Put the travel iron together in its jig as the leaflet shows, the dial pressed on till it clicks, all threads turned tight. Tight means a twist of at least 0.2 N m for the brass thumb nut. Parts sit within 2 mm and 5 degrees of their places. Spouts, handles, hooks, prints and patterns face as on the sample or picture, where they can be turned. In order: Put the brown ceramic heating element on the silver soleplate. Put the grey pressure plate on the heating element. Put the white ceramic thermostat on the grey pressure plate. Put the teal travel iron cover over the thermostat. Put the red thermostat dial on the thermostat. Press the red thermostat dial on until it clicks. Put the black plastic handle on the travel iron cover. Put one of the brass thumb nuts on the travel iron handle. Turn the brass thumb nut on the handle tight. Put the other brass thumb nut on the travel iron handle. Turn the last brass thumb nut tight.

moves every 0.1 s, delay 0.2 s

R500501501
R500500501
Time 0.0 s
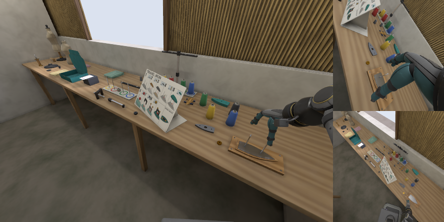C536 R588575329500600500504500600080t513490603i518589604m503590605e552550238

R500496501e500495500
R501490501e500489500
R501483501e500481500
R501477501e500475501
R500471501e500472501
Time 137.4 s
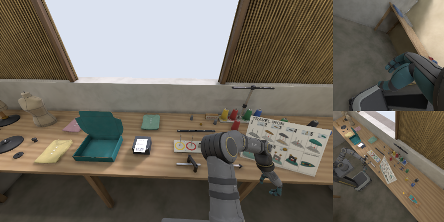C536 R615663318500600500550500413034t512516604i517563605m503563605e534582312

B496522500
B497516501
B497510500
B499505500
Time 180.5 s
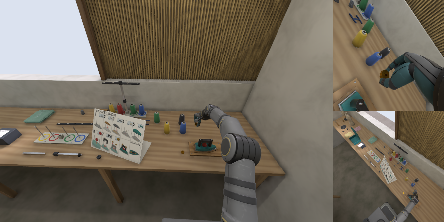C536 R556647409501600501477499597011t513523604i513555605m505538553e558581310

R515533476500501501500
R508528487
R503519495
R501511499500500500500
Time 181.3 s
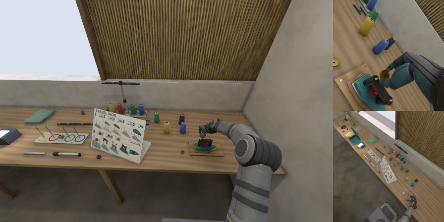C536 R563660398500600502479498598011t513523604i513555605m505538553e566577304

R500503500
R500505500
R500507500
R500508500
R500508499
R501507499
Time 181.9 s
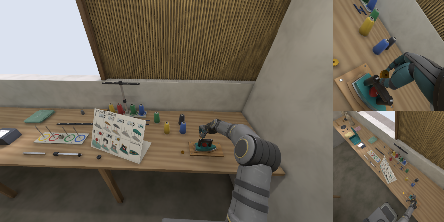C536 R563661399500600502479498598011t513523604i513555605m505538553e566577304

R501507499
R501507500
R500508500
R500508500
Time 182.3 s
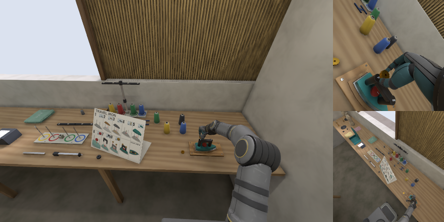C536 R563663398500600502479498598011t513523604i513555605m505538553e567578305

R500507500
R500507500
R500506500
R500506500
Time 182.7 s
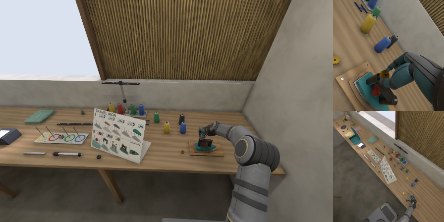C536 R563665398500600502479498598011t513523604i513555605m505538553e567579305

R500505500
R500505500
R500504500
R500504500
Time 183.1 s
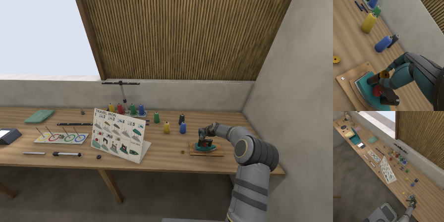C536 R563667398500600502479498598011t513523604i513555605m505538553e567580306

hold
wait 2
Rt500501499i500500499m500500501
Rt500495500i501505500m500500502
Rt496496500i504504500m500500503
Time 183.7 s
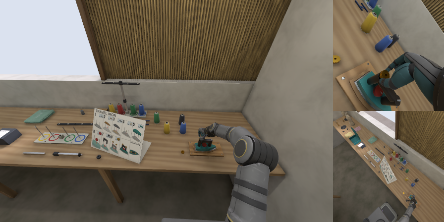C536 R563668399500600502479498598011t512523604i513555605m505538553e568581306

Rt491499500i509501500
R501501500t486504500i512496500m500500502
Rt487507500i512493500
Rt494508500i506492500m500500502
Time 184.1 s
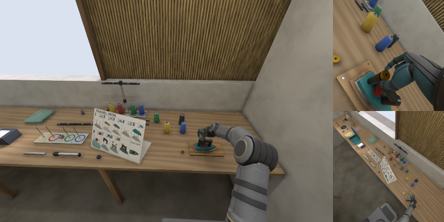C536 R563668398500600502479498598016t507520604i519559605m505538555e568581306

Rt504511499i498489498
Rt511514498i492486496
Rt513510499
hold
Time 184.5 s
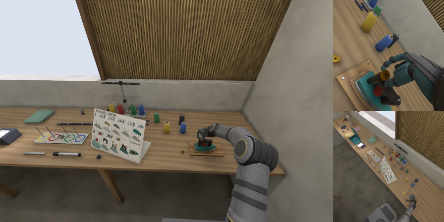C536 R563668398500600502479498598003t499529604i526550605m505538557e568581306

Rt512509499i494489496
Rt512510498i494489496
Rt512511497i493489495
Rt512512496i493488495
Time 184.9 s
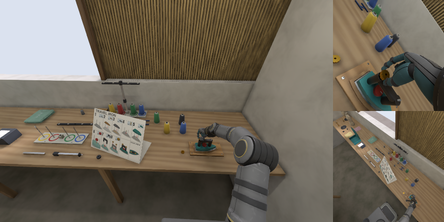C536 R564668398500600502479498598005t503527605i524551605m505538557e568581306

Rt512513495m500500501
Rt511514495i495486495
Rt510515495
Rt504500500i496500500
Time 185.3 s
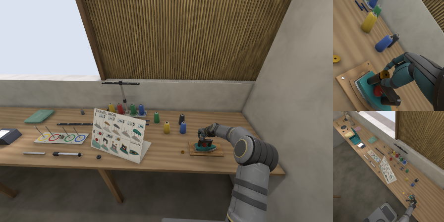C536 R564668398500600502479498598010t508524605i517555606m505538558e568581306

Rt502498500i498503500
Rt501495499i499505499
Rt499496499i501503499
Rt493498500i507501500
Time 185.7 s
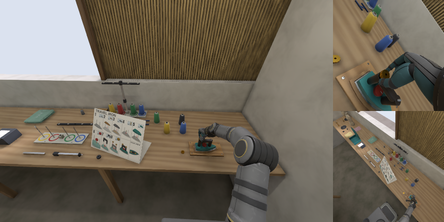C536 R563668398500600502479498598013t513521605i512558606m505538558e568581306

Rt486503500i512497500
Rt485507500i514494500
Rt490509500i509492500
Rt500511500i502490499
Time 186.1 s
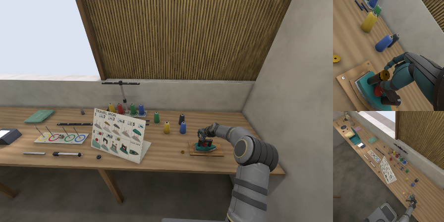C536 R563668398500600502479498598015t504520605i521558605m505538558e568581306

Rt508514499i494487497
Rt512514497i492486495
Rt512508499i493489496
Rt513508499
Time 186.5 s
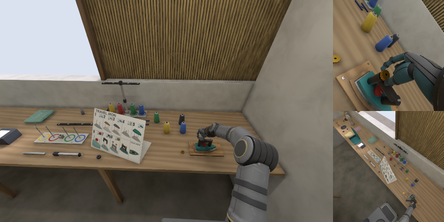C536 R563668398500600502479498598002t500529605i526550605m505538558e568581306

Rt513509498i494489496
Rt512510497i493489495
Rt512511496
Rt512512496i494487495
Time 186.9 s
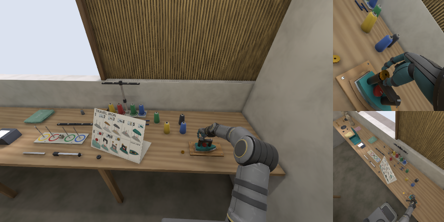C536 R564668398500600502479498598005t503527605i523552606m505538558e568581306

Rt511514495i495487495
Rt510515495i496486495
hold
Rt503499500i498501500
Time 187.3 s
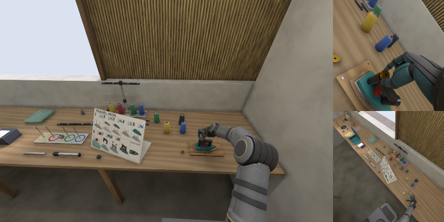C536 R564668398500600502479498598010t510523605i515555606m505538558e568581306

Rt501496500i499504500
Rt500495500i500504500
Rt495497499i504503499
Rt489501500i510499500
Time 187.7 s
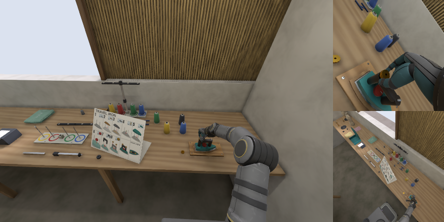C536 R563668398500600502479498598014t513521605i512558605m505538558e568581306

Rt485505500i514495500
Rt487507500i512493500
Rt495509499i505491499
Rt505513499i497488498
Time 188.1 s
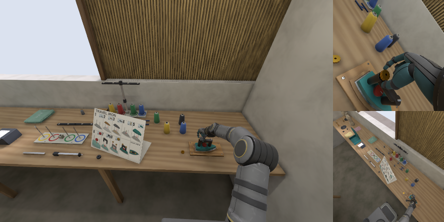C536 R563668398500600502479498598013t501521605i524557605m505538558e568581306

Rt511515498i492486496
Rt513509499
hold
Rt513508499i494490496
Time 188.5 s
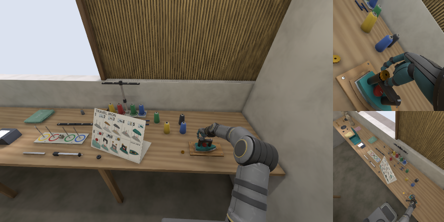C536 R563668398500600502479498598002t500529604i525550605m505538558e568581306

Rt512510497i494489495
Rt512511497i493489495
Rt512512496
Rt511513495i494487495
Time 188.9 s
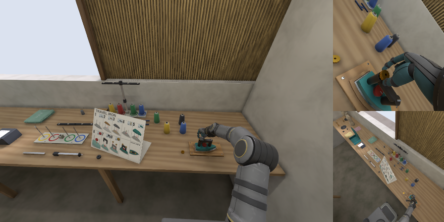C536 R564668398500600502479498598006t504526605i522553606m505538558e568581306

Rt511515495
hold
Rt504500500i498500500
Rt501497500i498503500
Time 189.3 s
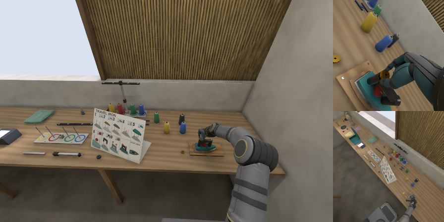C536 R564668398500600502479498598010t511523605i514555605m505538558e568581306

Rt501495500i499504500
Rt498497499i502503499
Rt492499499i508501499
Rt486504500i513497500
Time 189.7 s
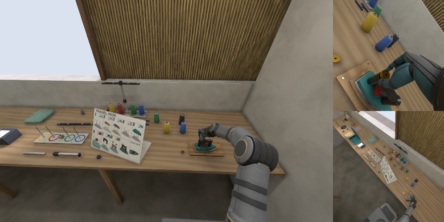C536 R563668398500600502479498598016t513520605i512559605m505538558e568581306

Rt485507500i513493500
Rt492508500i508492500
Rt501511499i499489498
Rt509514499i493487497
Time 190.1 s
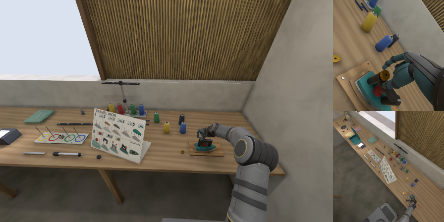C536 R563668398500600502479498598011t499523605i526555605m505538558e568581306

Rt511514498i492486496
Rt513509499i494489496
Ri494490496
Rt513509498
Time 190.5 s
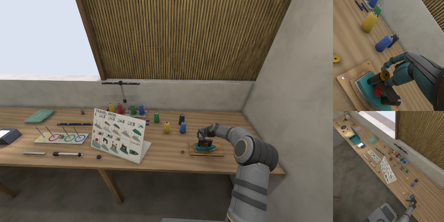C536 R563668398500600502479498598002t500529604i525550605m505538558e568581306

Rt512510497i493489495
Rt512511496i493488495
Rt512512495
Rt511514495i495486495
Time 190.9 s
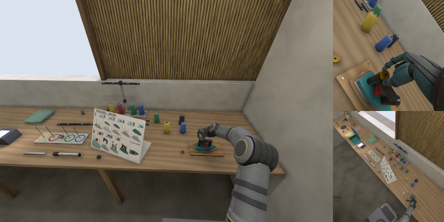C536 R564668398500600502479498598007t504526605i521553606m505538558e568581306

Rt510515495
hold
Rt502498500i498502500
Rt501495500i499505500
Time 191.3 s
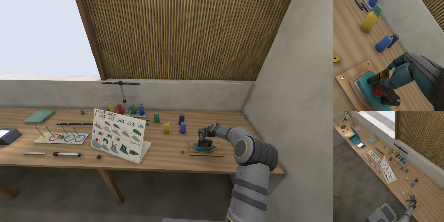C536 R564668398500600502479498598010t512523605i513555605m505538558e568581306

Rt499496500
Rt494498499i505502499
Rt488502500i511498500
Rt485506500i515494500
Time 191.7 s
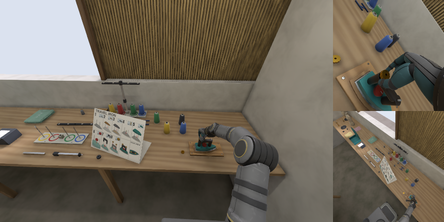C536 R563668398500600502479498598016t513519605i512559605m505538558e568581306

Rt489508500i511493500
Rt497510500i503491499
Rt506513499i495488497
Rt511514498i492485496
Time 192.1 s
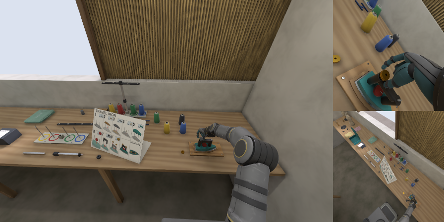C536 R563668398500600502479498598008t498525605i527554605m505538558e568581306

Rt513509499i493489497
Rt513508499i494489496
Rt513508498i494489495
Rt512510497i494489495
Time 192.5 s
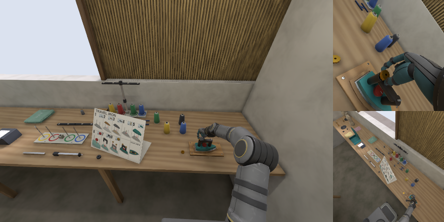C536 R564668398500600502479498598003t501529605i524551606m505538558e568581306

Rt512511496i493488495
Rt512512496
Rt512514495i495487495
Ri496486495
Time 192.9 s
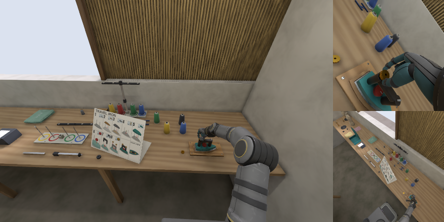C536 R563668398500600502479498598008t506525605i519554606m505538558e568581306

hold
Rt503499499i497501499
Rt501496500i499504500
Rt501495500i500504500
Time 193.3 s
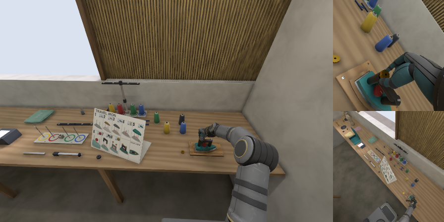C536 R564668398500600502479498598011t513523605i512555605m505538558e568581306

R500501500t497497500i503503500
Rt490500500i509500500
Rt485505500i513496500
Rt486507500i513493500
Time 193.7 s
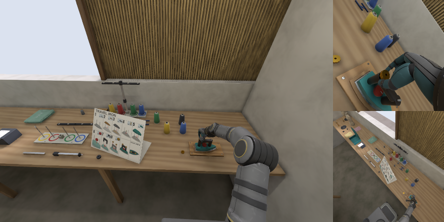C536 R563668398500600502479498598017t512519605i514560605m505538558e568581306

Rt494509499i507492499
Rt503512499i498489498
Rt511515498i493486496
Rt513509499i493488496
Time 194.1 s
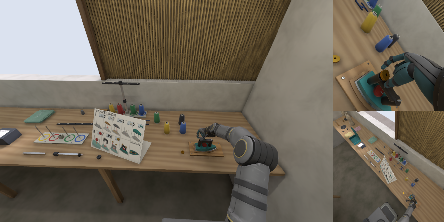C536 R563668398500600502479498598006t498526605i527552605m505538558e568581306

hold
Rt512508499i493489496
Rt512510498
Rt512511496i493489495
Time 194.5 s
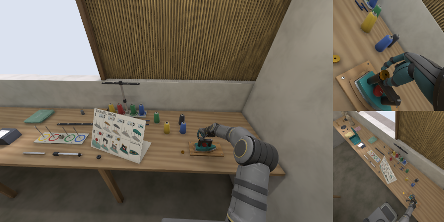C536 R564668399500600502479498598004t502527605i525551605m505538558e568581306

Rt512512496i494488495
Rt512513495i494487495
Ri495486495
Rt509515495
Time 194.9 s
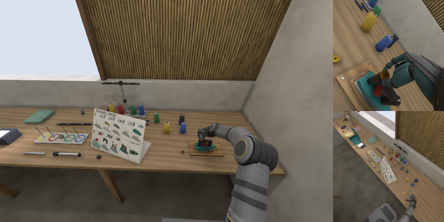C536 R563668398500600502479498598009t507524605i519554606m505538558e568581306

Rt504500500i497501500
Rt502498500i499503500
Rt501496500i499505500
Rt499497499i501503499
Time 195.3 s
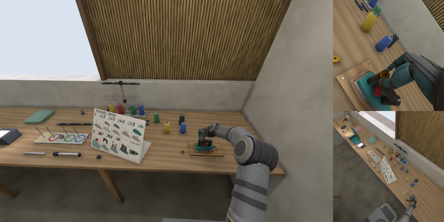C536 R564668398500600502479498598012t513522605i512556606m505538558e568581306

Rt493498499i507501499
Rt487503500i513497500
Rt485506500i514494500
Rt490508500i509493500
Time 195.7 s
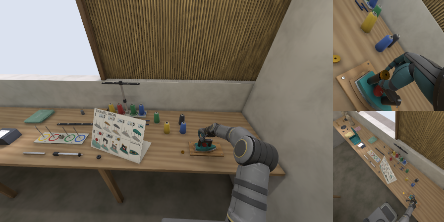C536 R563668398500600502479498598017t510519604i516559605m505538558e568581306

Rt499510500i501490499
Rt508514499i494487497
Rt511515498i492485496
Rt512509499i493489496
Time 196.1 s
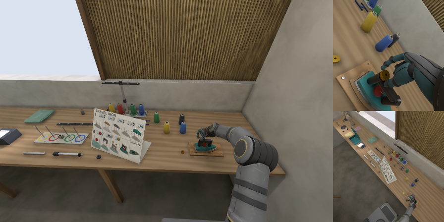C536 R563668398500600502479498598004t499528605i527551605m505538558e568581306

Rt513508499
Rt513508498
Ri494489495
Rt512511496i493488495
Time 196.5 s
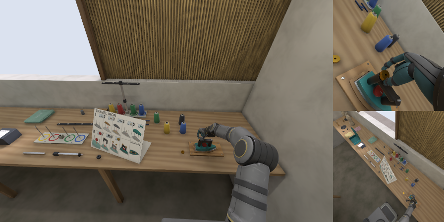C536 R564668399500600502479498598005t502527605i524551606m505538558e568581306

Rt512512495
Rt512514495i495487495
Ri497486495
Rt509516495
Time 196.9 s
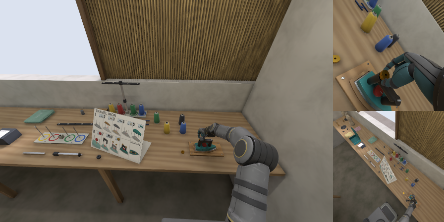C536 R564668398500600502479498598009t508524605i518554606m505538558e568581306

Rt503499500i497501500
Rt502496500i498504500
Rt501495500i499504500
Rt496497499i504503499
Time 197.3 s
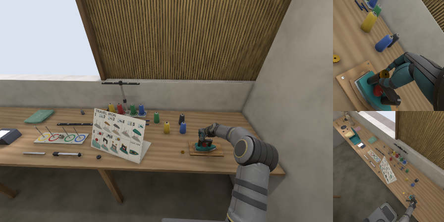C536 R564668398500600502479498598012t513522605i513557606m505538558e568581306

Rt489501499i510499499
Rt485505500i514495500
Rt486507500i512493500
Rt495509500i505492500
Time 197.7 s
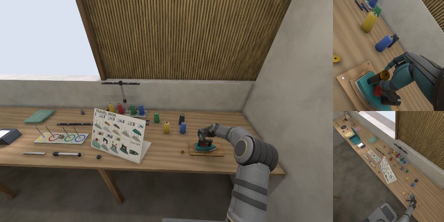C536 R563668398500600502479498598016t507520604i519559605m505538558e568581306

Rt505513499i497488498
Rt511515498i492485496
Rt513509499i493489496
hold
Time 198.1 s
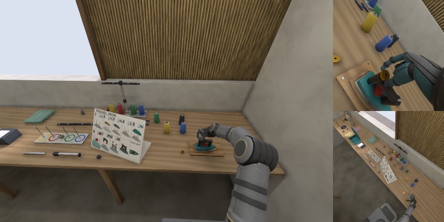C536 R563668398500600502479498598002t499529604i526550605m505538558e568581306

Rt513508499i494490496
Rt512510497i493489495
Rt512511497
Rt512512496i493488495
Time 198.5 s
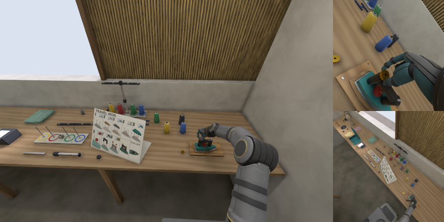C536 R564668398500600502479498598005t503527605i524552606m505538558e568581306

Rt512513495
Rt511514495i495486495
hold
Rt503500500i497500500
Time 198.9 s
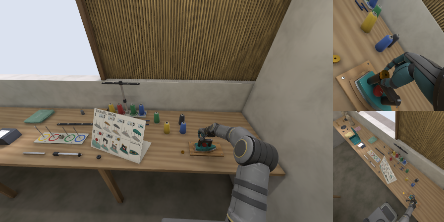C536 R564668398500600502479498598010t509524605i516555606m505538558e568581306

Rt501497500i499503500
Rt501495500i500505500
Rt498497499i502503499
Rt492499499i508501499
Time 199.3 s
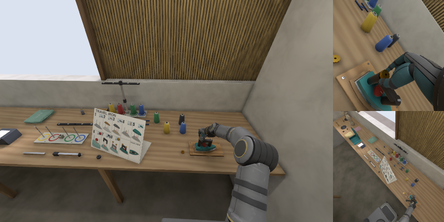C536 R563668398500600502479498598014t513521605i512558606m505538558e568581306

Rt486504500i513496500
Rt486507500i514493500
Rt492508500i508492500
Rt501511499i499490498
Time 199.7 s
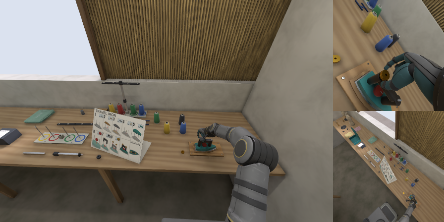C536 R563668398500600502479498598015t503520605i522558605m505538558e568581306

Rt509514499i493486497
Rt511514498i492486495
Rt513509499i494489496
Ri494490496
